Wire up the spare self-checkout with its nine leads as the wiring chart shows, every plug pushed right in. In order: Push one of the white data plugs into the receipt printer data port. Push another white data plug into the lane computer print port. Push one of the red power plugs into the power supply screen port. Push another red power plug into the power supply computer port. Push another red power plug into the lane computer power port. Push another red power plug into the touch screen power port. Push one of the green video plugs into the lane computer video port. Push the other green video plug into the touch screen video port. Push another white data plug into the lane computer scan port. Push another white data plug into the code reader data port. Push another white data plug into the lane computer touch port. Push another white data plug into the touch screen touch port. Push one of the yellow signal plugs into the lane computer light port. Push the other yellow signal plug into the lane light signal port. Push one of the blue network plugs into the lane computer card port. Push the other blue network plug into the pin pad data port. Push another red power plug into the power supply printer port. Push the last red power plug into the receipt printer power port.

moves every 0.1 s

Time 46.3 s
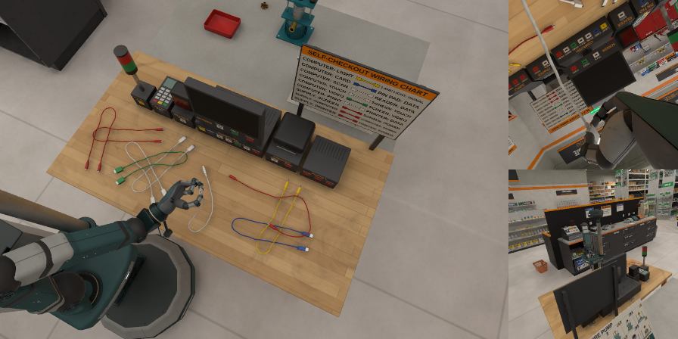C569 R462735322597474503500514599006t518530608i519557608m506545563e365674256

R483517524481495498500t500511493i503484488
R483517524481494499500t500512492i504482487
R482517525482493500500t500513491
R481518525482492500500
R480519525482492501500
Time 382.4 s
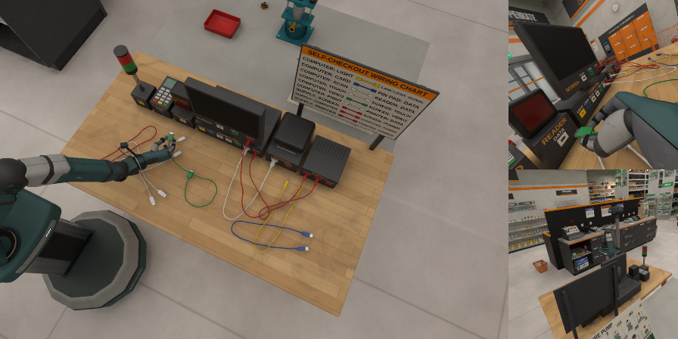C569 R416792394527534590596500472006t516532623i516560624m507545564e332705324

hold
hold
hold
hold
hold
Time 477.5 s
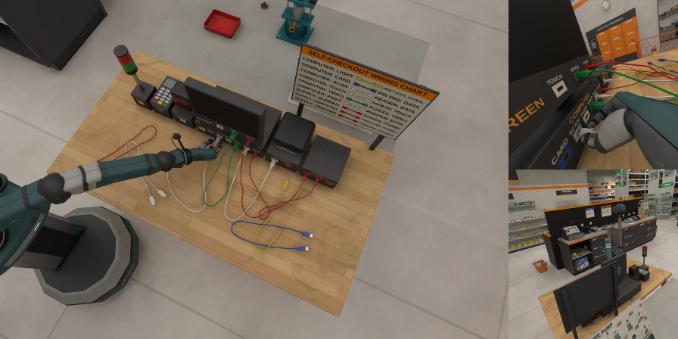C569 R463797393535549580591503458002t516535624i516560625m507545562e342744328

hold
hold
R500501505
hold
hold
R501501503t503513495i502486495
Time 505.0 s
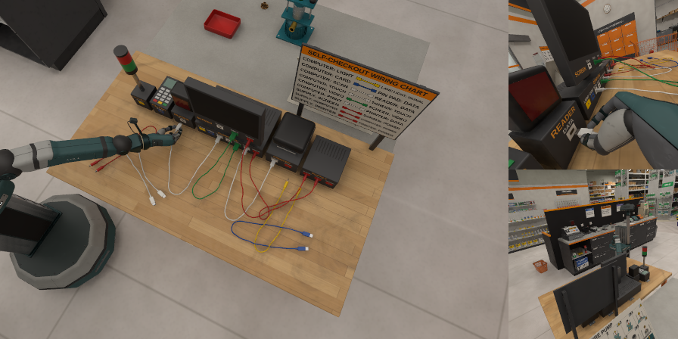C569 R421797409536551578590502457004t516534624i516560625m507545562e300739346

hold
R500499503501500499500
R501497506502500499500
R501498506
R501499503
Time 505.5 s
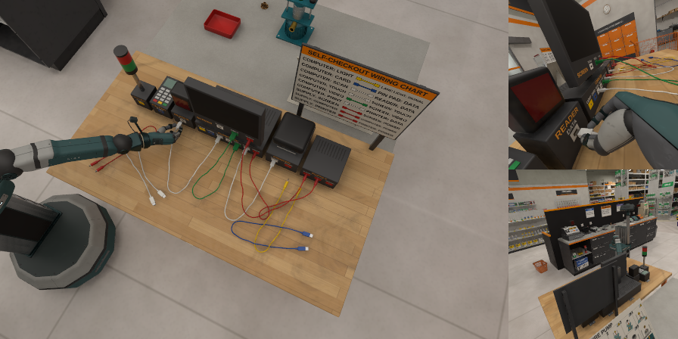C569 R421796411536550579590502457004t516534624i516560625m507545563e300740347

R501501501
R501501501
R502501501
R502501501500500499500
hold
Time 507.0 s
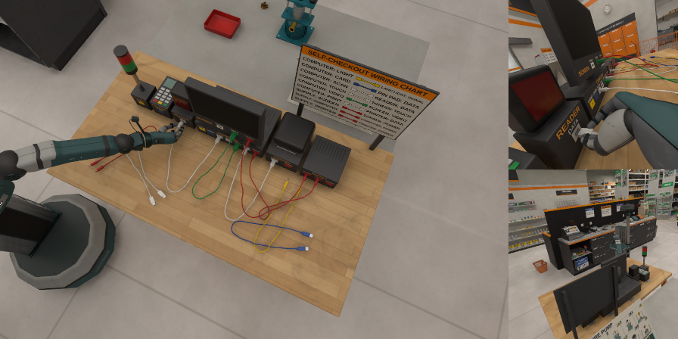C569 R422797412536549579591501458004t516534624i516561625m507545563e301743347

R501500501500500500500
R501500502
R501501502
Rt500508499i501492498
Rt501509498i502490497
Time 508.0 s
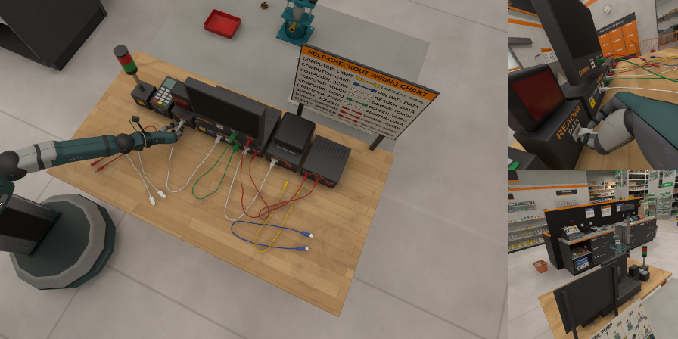C569 R422798412536549579591501458002t516535624i516560625m507545563e301744347

R500500502
hold
R501500503
hold
hold
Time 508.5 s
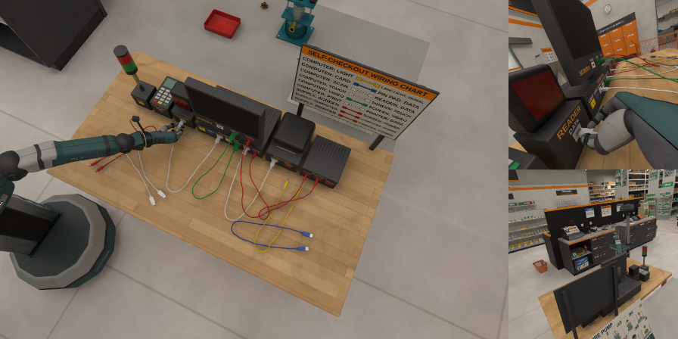C569 R423797412536549579591502458002t516535624i516560625m507545562e301744347

R500501503
hold
hold
hold
R500500503
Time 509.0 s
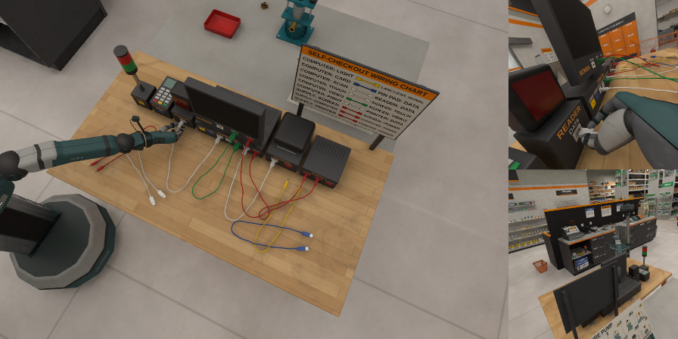C569 R423797412536549579591502458002t516535624i516560625m507545562e301744347

R499500502
R500500503
hold
hold
hold
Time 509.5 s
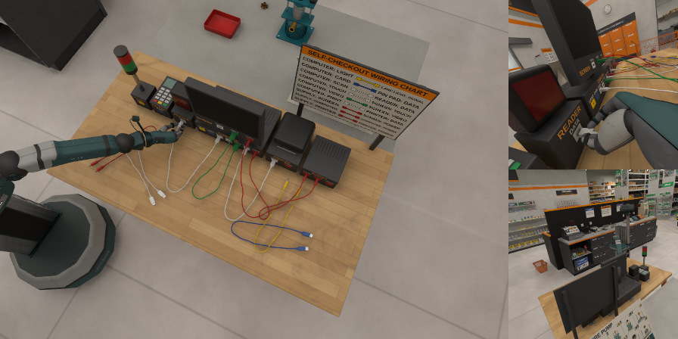C569 R423797412536549579591502458002t516535624i516560625m507545562e301744347

R501501504
hold
R500502504
hold
R500502504500499500500
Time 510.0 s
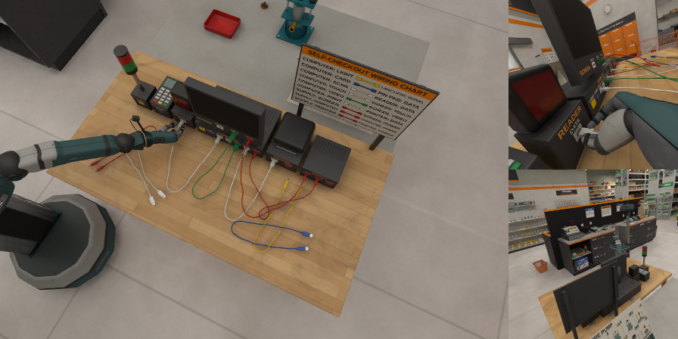C569 R423797413536549579591501458002t516535624i516560625m507545562e301745347

R500501505
hold
hold
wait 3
R500501503t503509497i502489496
R501500502500500500500t502506499i501491498
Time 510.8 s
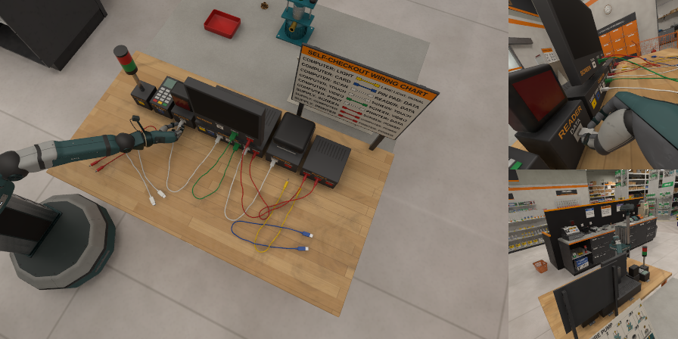C569 R423797413536549579591501458002t516535624i516560625m507545562e301745347

Rt502504499i501493498
R500501502t502503500i501495499m499500501
R500502501i500496499m499500503
R500503501t500503499i500497499m500500504
R500504501t500503499m500499504
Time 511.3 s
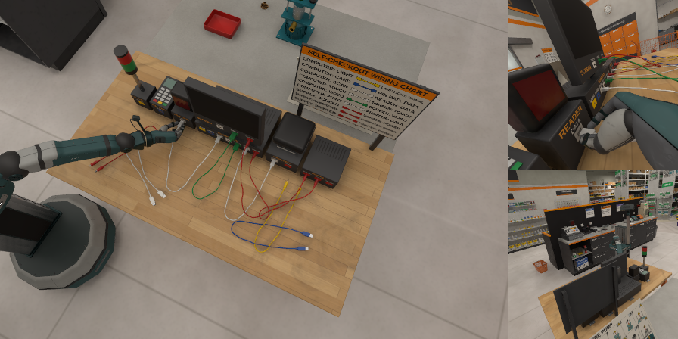C569 R423798413536549579591501458004t517533624i515561625m506544565e301745348

R500504501t499502499i500497499m500499503
R500504501m500500503
Ri500498500
Rm500500502
Rm500500502
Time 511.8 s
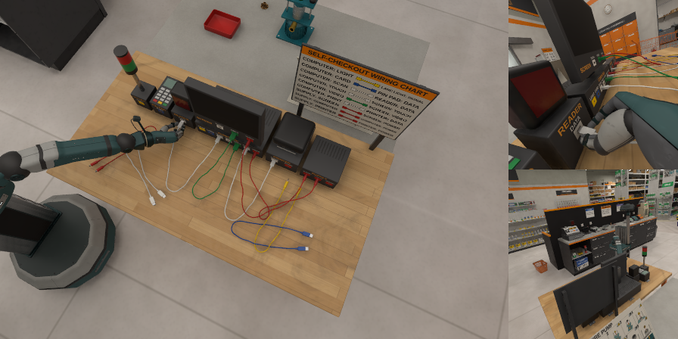C569 R423799413536549579591501458004t516533624i515561626m507544569e301746348

Rt499501500
hold
Rm500500501
hold
Rt500503499i500496499
Rt500508498i501492497m500500499
Rt501509498i502491497m500500497
Rt501510498i502491497
Rm500500497
R500499500t500509497i501491497m500500497
R500498500m500500497
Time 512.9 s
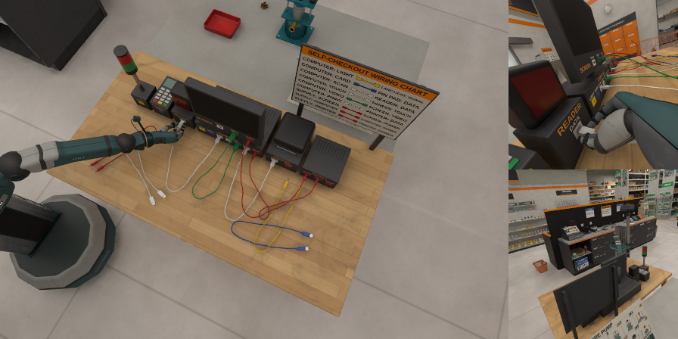C569 R423799413536549579591501458003t517534625i516560625m507544567e301747348

R500497500
Rm500501498
R500498500
hold
hold
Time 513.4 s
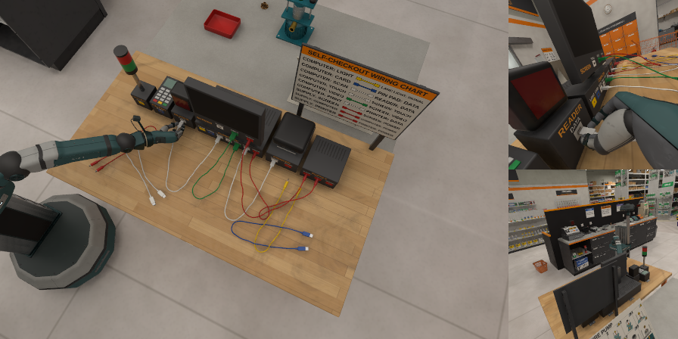C569 R423798413536549579591501458004t516534624i516560625m507545564e301746348

hold
hold
hold
R499499501
hold
hold
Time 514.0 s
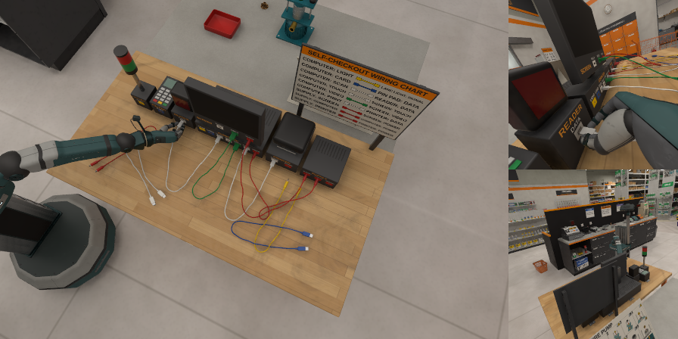C569 R423798413536549579591501458004t516534624i516560625m507545564e301746348

Rt502511497i502489496m500500499
Rt501509497i501491497
Rt501508498
hold
Rt501507498i501492498
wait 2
R501500502t501508498i501491497
R501500503t501510497i502489496
R500500504t502511497i502488496
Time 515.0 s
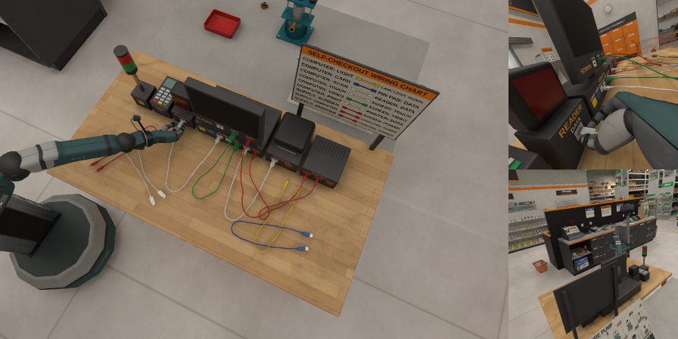C569 R423798414536549579591502458003t516534624i516560625m507545563e301747348

R500500506500499500500t502513496i502487496
R501500507t502515495i502485495
Rt503516494i503484494
R500501504t502515495i503483494
hold
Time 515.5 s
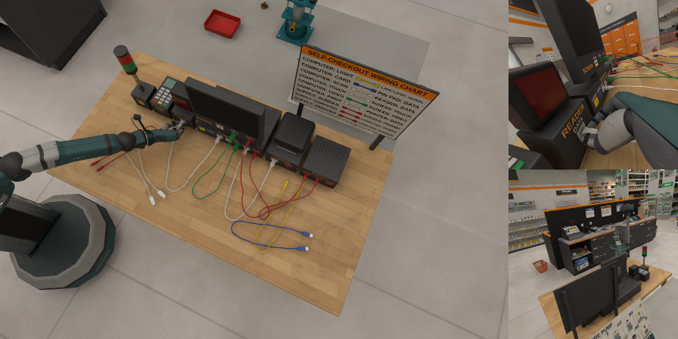C569 R423798415535549579591502459002t516535624i516560625m507545563e301749348

hold
R499501505t503519493i504479492
R500501507t504530486i506468484m500500501
R500501508500499500500t505536481i507463479
R500501508i507462478
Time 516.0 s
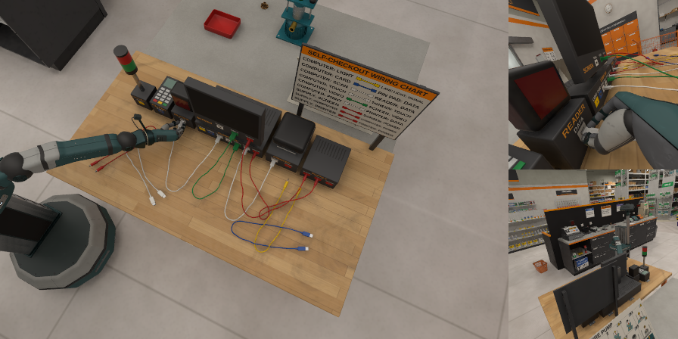C569 R424798415535549580591502459001t515537623i516560625m507545564e301750348

Rm500500499
Ri508463479
R499502508
hold
R500502507
hold
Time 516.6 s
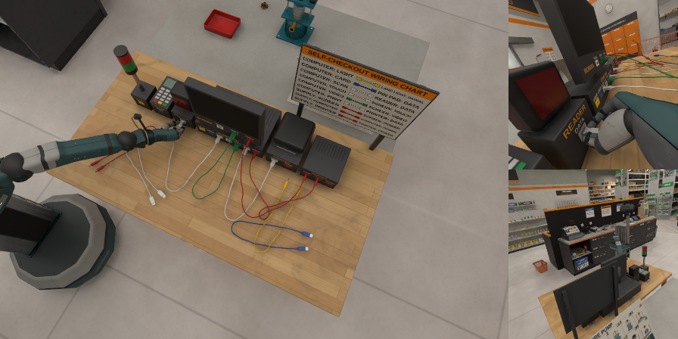C569 R424798415535549580591502459001t515537623i516561625m507545563e302750348

hold
R499501504t506527488i506470486
R500501502500500500500t502509497i502489497
R500501502t500499500i500501500
Rt500497500i500503500
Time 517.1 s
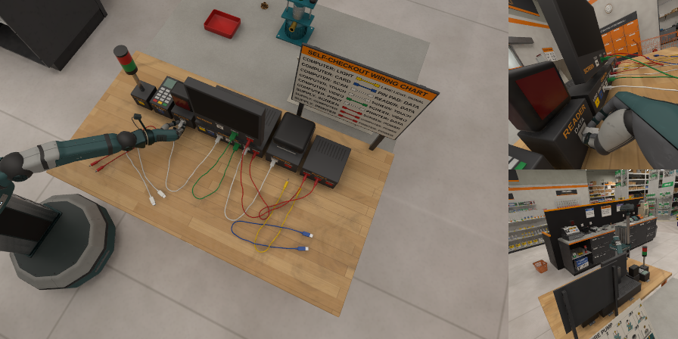C569 R424798415535549580591502459003t515535623i515563626m507545563e301750348

Rt500495500i500504500
R499501501t500496500
R497500492500501500500
R495500486i500501499
R494500483500502500500t500498500i500500499m500500501
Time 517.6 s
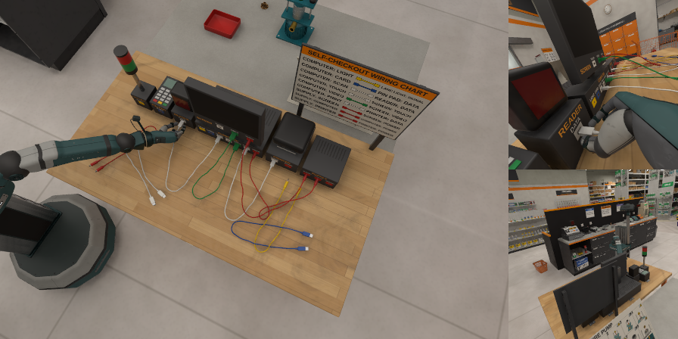C569 R422798412536549579591501458009t515531623i515566625m507545563e301746348

R494501484t500497501i500499500m500499505
R496500490m500499506
R498500498m499500506
Rm499500502
Rm500500502
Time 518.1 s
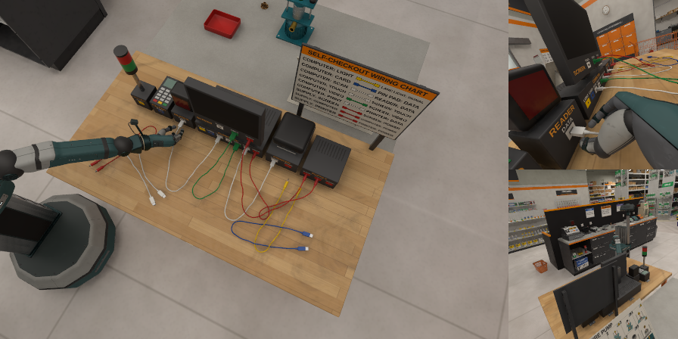C569 R421799409537549579590502457011t514528624i515565625m506544569e301740346

Rt501499500m500500502
Rm500501503
R500500502i500501500m500500502
R502500505m500500502
R503500507500499500500m500500502
R503500508m500500502
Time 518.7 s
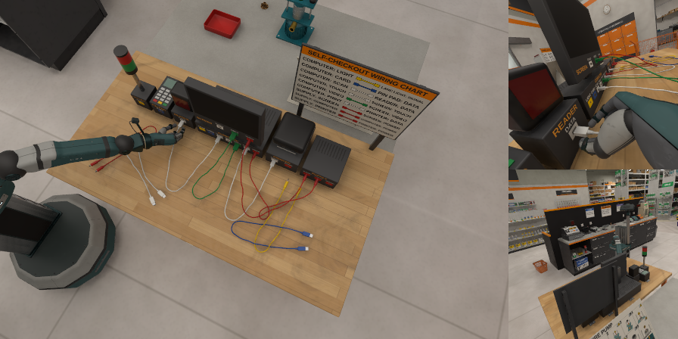C569 R422799411536549579590502457013t515528624i516566625m506544573e301743347

R502500506i500499500
Rm500500501
R500499500
hold
hold
Rt500504500i500495500
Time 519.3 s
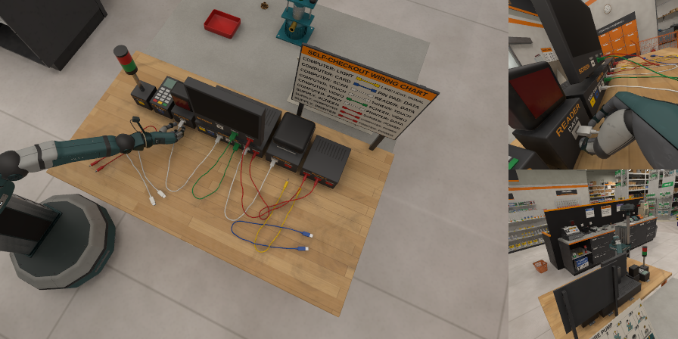C569 R422799412536549579591502458012t515528624i516566625m506544574e301744347

hold
Rt500504500i500495500
Rt500504500i500499500
Rt500504500
Rt500504500
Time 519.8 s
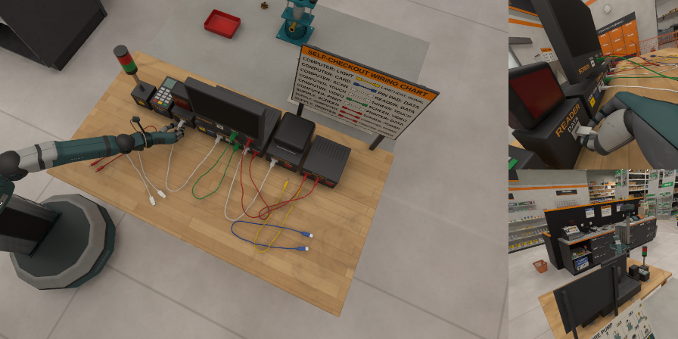C569 R422799412536549579591502458005t516533624i515562626m506544574e301744347

Rt499500500i500497499
Rt500505498i501491497m500500499
Rt501511496i502485495m500500497
Rt502515495i503483495
Rm500500497
Rt501514495m500500497
Rm500500497
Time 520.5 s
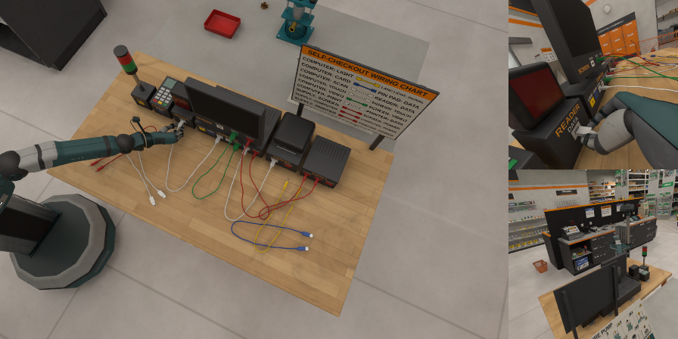C569 R422799412536549579591502458003t516534624i516560626m507544570e301745347

Rm500500497
Ri502485494m500500497
hold
Rm500500497
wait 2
Rt501515495i503484494m500501498
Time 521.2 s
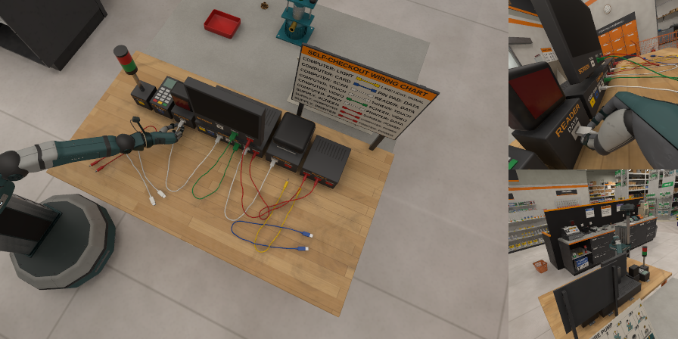C569 R422799412536549579591502458003t516534624i516560625m507545564e301745347

hold
hold
R500499501
hold
R500500502
R499500503
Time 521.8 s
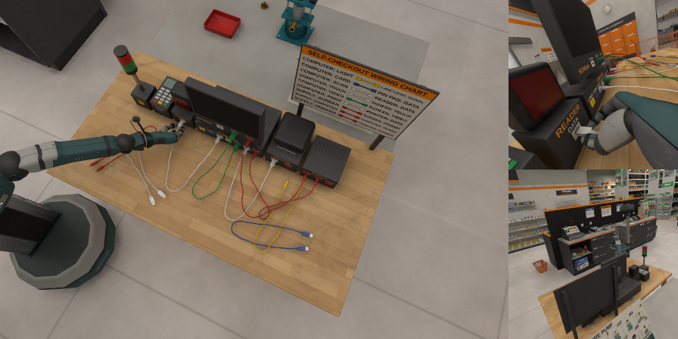C569 R423799412536549579591502458003t515534624i516560625m507545563e301745347

R499500504500499500500
R500500504
hold
hold
R500501505t503519493i503480492
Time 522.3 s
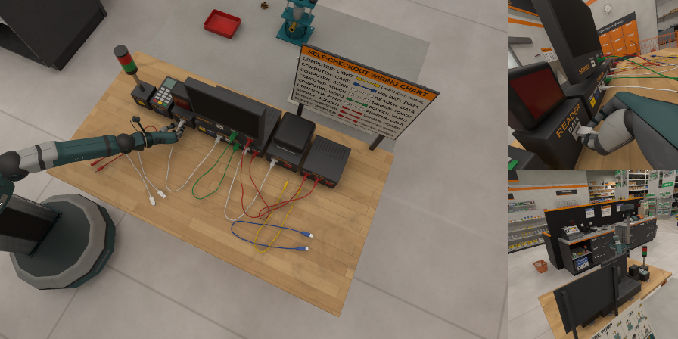C569 R423799413536549579591502458003t515534624i516560625m507545563e301745347

R500501506t505531485i506469484
R500501507t506536481i508464480
R500501508t506537481i508463479
R500500508t506536481
R501500509
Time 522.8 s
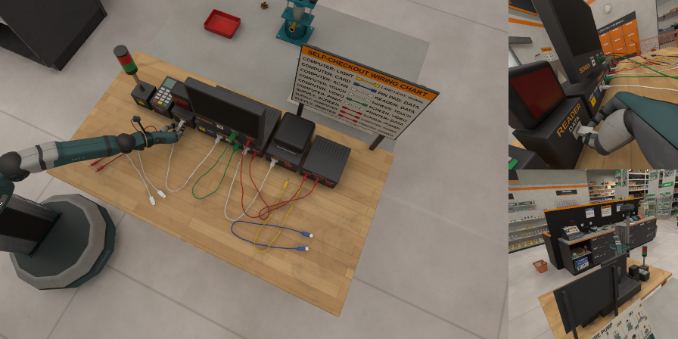C569 R423799413536549579591502458002t514536623i516560625m507545563e301746348

R500500510
hold
hold
hold
R499501505
R499500504t504519493i504479492
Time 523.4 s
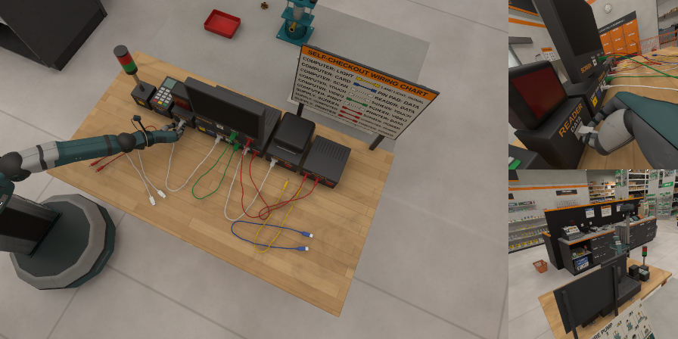C569 R423799414536549579591502458001t514536623i516560625m507545563e301747348

R499500502t499500500i500499500
R499500502t500498500i500502500
Rt499496500i498504500
R500500502t500494500i499504499m500500502
R500500500t501494501m500498506
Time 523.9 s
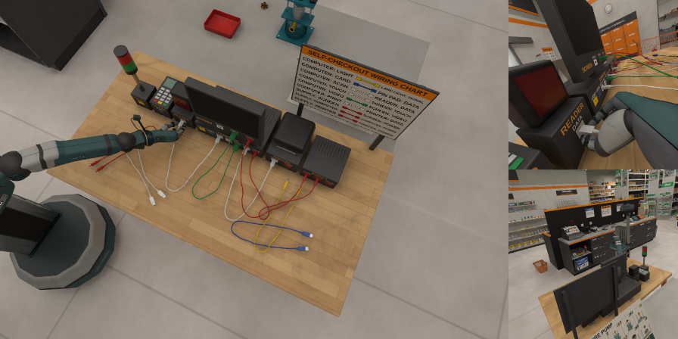C569 R423799415535549579591502458008t514532623i515565626m507545563e301747348

R499499496i500502499m500499504
R498499492500501500500i500501500m500499507
R497498490i500499500
R496499489500501500500m499500505
R496499492
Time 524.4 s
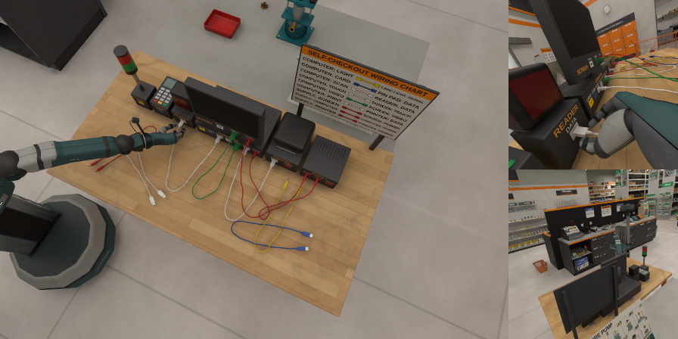C569 R422798411537549579590501457012t515528624i515566625m507544572e301742347

Rm500500502
R499499500
Rm500500501
hold
R501498502
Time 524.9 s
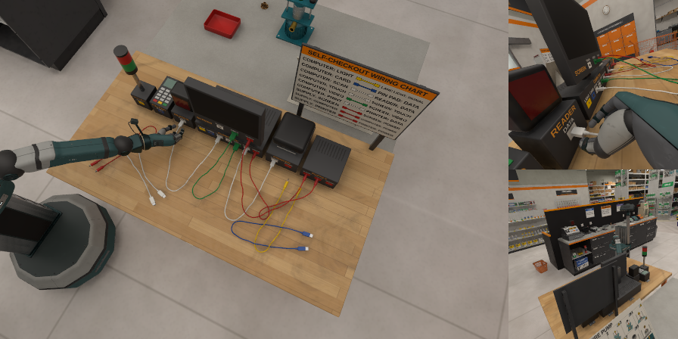C569 R421798410537549579590501457012t515528624i515566625m506543574e301741346

R502496506
R503497508500499500500
R504501508
R503505506
hold
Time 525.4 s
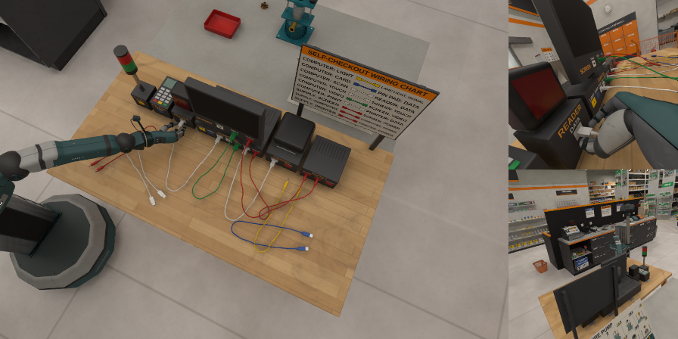C569 R423799413536550579591502458012t515528624i515566625m506543574e301746348

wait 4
R500500499
hold
hold
R500500500
hold
Rt500505500i500496500
hold
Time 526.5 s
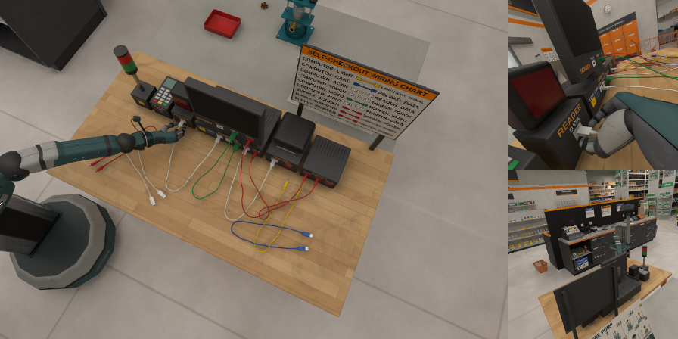C569 R423799413536549579591502458011t515529624i515565625m506543574e301746348

Ri500496500
Rt500504500i500496500
Rt500504500i501496500
Rt500499500i500499500
Rt501514495i502486495m500500499
Rt503528488i505472487m500500497
Rt505538480i508464479
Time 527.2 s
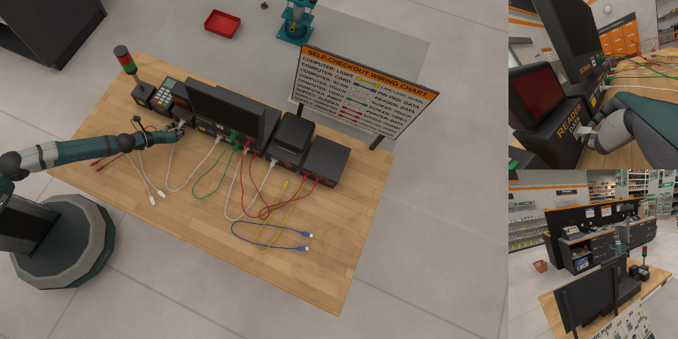C569 R423799413536549579591502458002t515535624i516560625m506544573e301746348

Rm500500497
Ri508464480m500500497
Rm500500497
Rm500500497
hold
Ri508464479m500500497
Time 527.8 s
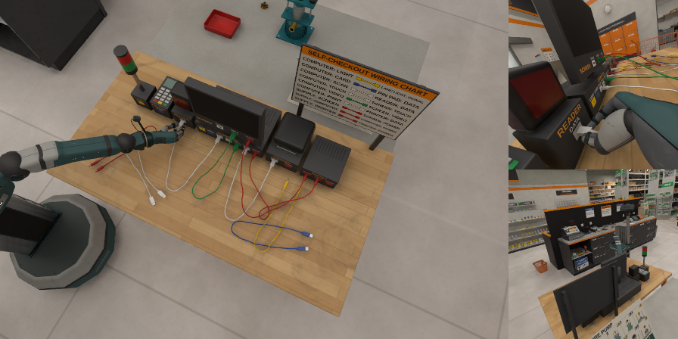C569 R423799413536549579591501458001t515536623i516560625m506544567e301746348

hold
R500500501
R500500502m500500497
hold
R500500503
R500500504
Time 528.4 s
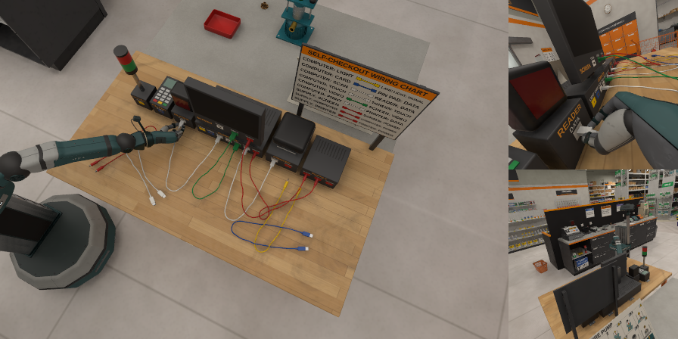C569 R423799413536549579591502458001t515536623i516560625m506544563e301747348

R501500505500499500500
R501500505
R501500506
R501500506
R501500507
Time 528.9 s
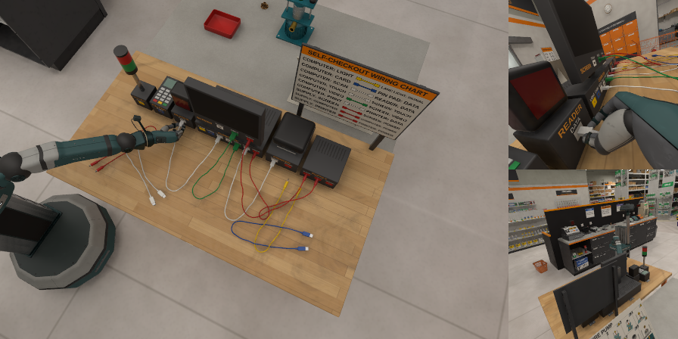C569 R423799413536550579591502458001t514536623i516560625m507544563e301748348

hold
hold
hold
R500501504t504519493i504480492
R500501502t501500500i500499500
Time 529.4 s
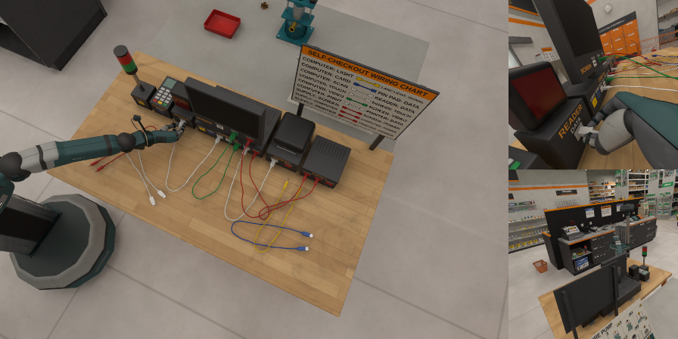C569 R423798414536550579591502458001t514536623i517561625m506544563e301748348

R501500501500500500500t500498500i500502500
R501500502t499496500i498504500
Rt500496500i500504500
R499500500i500503500
R499494496t500496500i500501500m500500501
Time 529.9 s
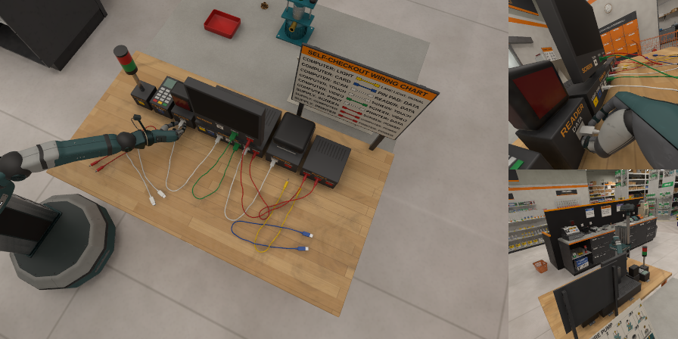C569 R423798414535550579591502458009t513531624i516566625m506544563e301748348

R498489493t501497501i500499500m500499506
R496486488500501500500i499499500m500500506
R492488484500501500500t502498501m500500507
R491491484500501500500m500500505
R492494488500501500500i500501500m500500505
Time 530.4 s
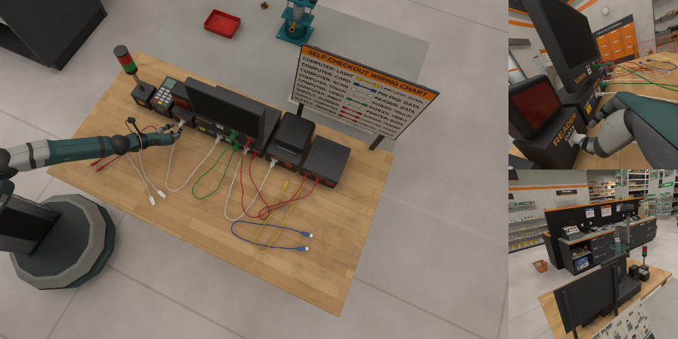C569 R420793407537549578590501456011t515528625i515565626m507543572e300735345

R496497493m500500502
Rm500501502
hold
Ri500499500
R499499499t500498500i500502500
R497494495
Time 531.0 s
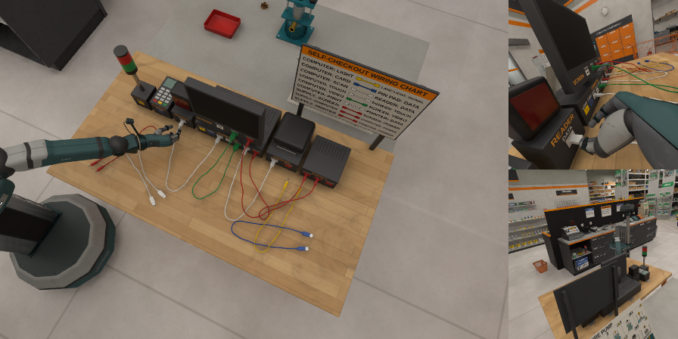C569 R420792406538550578590502456013t515527625i515566626m507544574e299732344

R495488490500501500500t500498500
R492482483500502500500
R489480478500502500500
R489482480500502500500
R492488485
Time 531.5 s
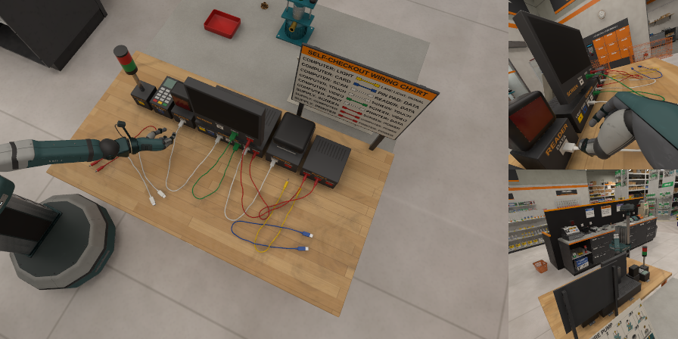C569 R415784398540549577588501453015t515526625i515568626m507544574e295720340

R496494492
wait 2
R500500500500500500500
R500500500
R500500500t500496501i500505501
Rt500485502i499518502
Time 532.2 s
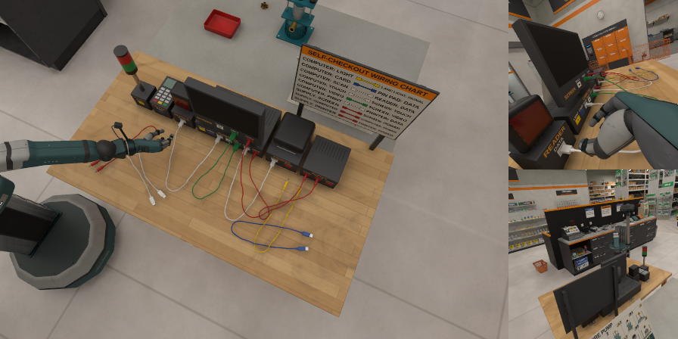C569 R415783396541549577588501453016t515525625i515569626m507544574e294718339

Rt500472501i500530500
Rt500468498i500531497
Rt500476496i501520496
hold
hold
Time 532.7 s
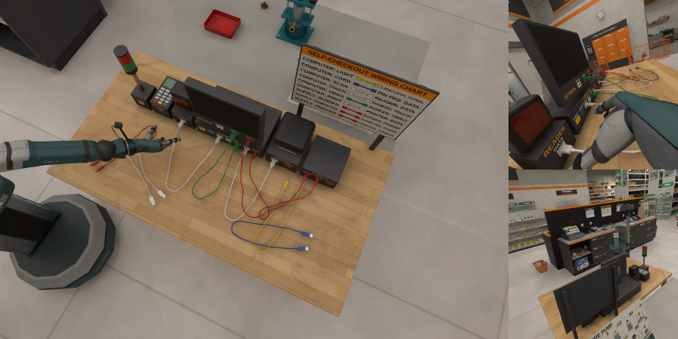C569 R415783396541550577588501453069t515490624i515604624m507544574e294718339

hold
hold
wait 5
R499500496497499500500t501515501i500487501
R499500491494499500500t501517498
R498500484490497500500t500516496i500488499
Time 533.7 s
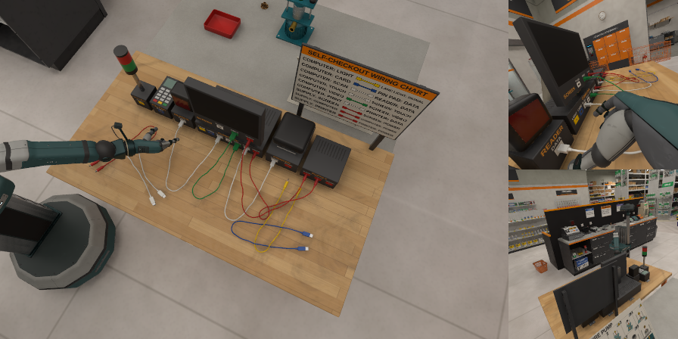C569 R414783394540553575588499453054t516500624i515593626m507544574e294717339

R496500480486496500500t500512489i500490489
R495500476484495500500t500511485i500488482
R496500474483495500500t501512487i501490484
R496501474482494500500t501513492i501491491
R496501475482494500500t501509498i501493499
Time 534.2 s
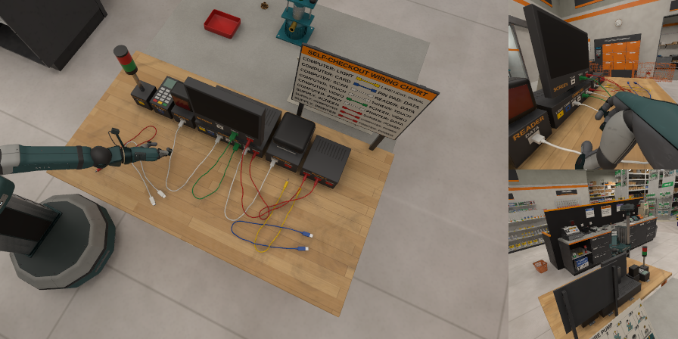C569 R412784381534572561592487463026t516519607i516576608m507544574e292712334

R496500474483493501500t500502499i500497499m500499499
R496501473483493501500t500501500i500496500m500499500
R496500474483493501500i501496500
R496500473483492502500
R495501474483492502500t500499500i500499500
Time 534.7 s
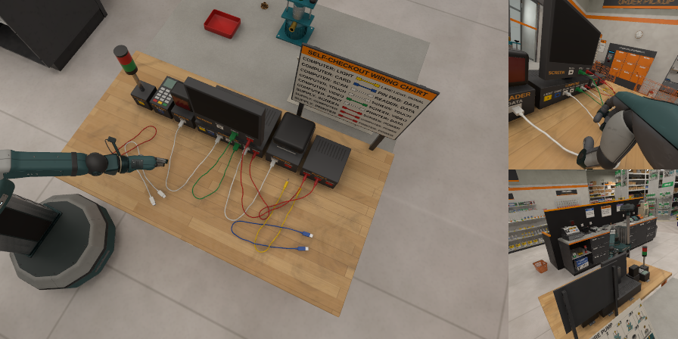C569 R410785367527588540596480480018t517523607i517569608m507543574e291708329

R496501473484492502500t500503499i500497499m500500499
R496500473484492502500t501502500i499500500m500501500
R496500473484491503500t500502499i500497499
R496501473484491503500t500501500i500501500
R496501474485490503500
